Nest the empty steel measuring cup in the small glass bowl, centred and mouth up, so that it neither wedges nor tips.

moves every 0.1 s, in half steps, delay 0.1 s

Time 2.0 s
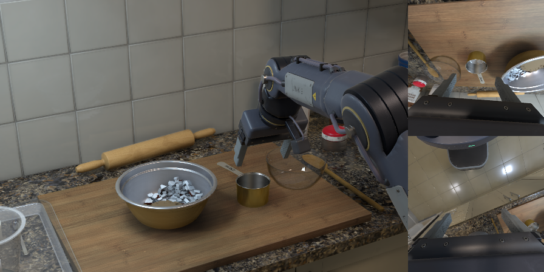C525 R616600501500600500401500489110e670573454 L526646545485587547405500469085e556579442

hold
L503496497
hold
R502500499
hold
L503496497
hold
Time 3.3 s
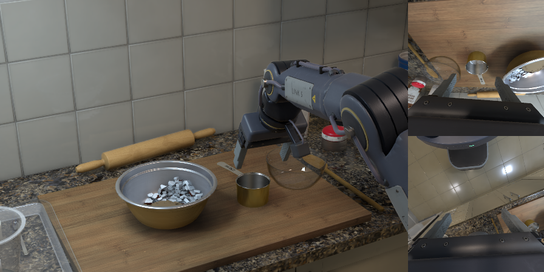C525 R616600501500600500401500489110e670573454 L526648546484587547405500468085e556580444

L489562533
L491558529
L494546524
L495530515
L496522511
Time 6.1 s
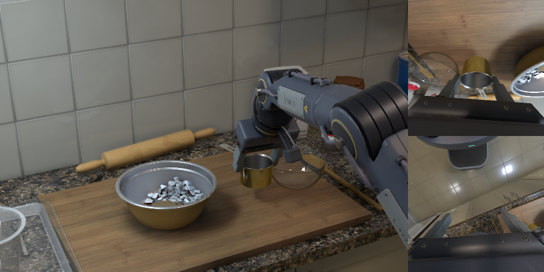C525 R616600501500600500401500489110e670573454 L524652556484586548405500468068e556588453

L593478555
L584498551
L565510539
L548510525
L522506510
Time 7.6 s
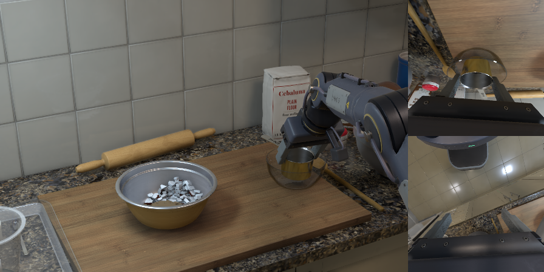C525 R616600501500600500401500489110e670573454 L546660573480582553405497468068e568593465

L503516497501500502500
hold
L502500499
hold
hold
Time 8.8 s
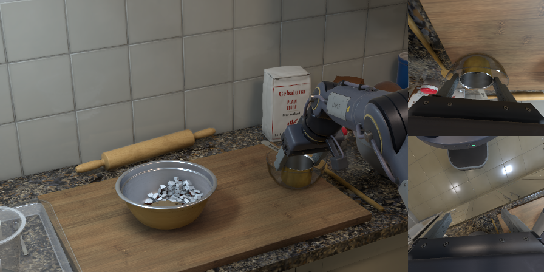C525 R616600501500600500401500489110e670573454 L547663573479582554405497468075e568594466

L502478493
L505456488
L512430477
L514414467500500500535
L516408460
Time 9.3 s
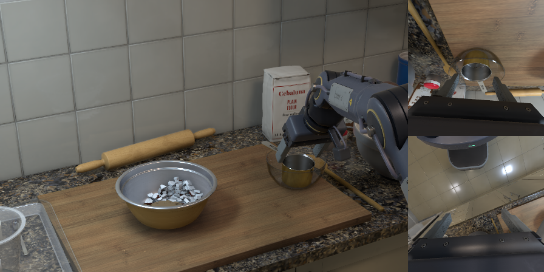C525 R616600501500600500401500489110e670573454 L547655570479582554405497468075e569590463

L519410457
L515432463
L512450474
L507476486
hold
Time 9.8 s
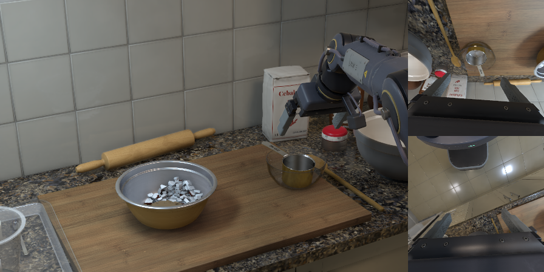C525 R616600501500600500401500489110e670573454 L551636562479582554405497468110e570580452

L500498497
hold
hold
hold
hold
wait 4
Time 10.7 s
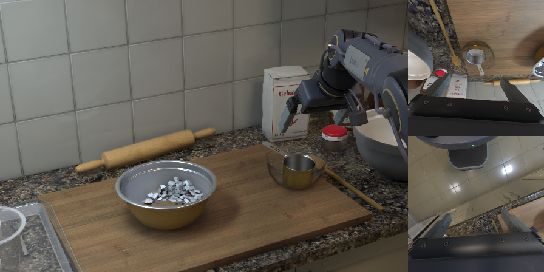C525 R616600501500600500401500489110e670573454 L551636561479582554405497468110e570579452

hold
hold
hold
hold
hold
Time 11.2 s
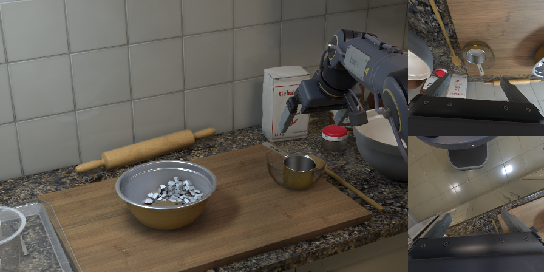C525 R616600501500600500401500489110e670573454 L551636561479582554405497468110e570579452

hold
hold
hold
hold
hold
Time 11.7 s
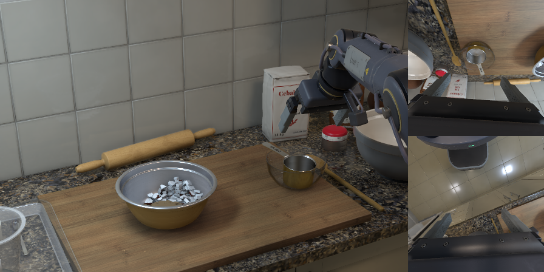C525 R616600501500600500401500489110e670573454 L551636561479582554405497468110e570579452

done
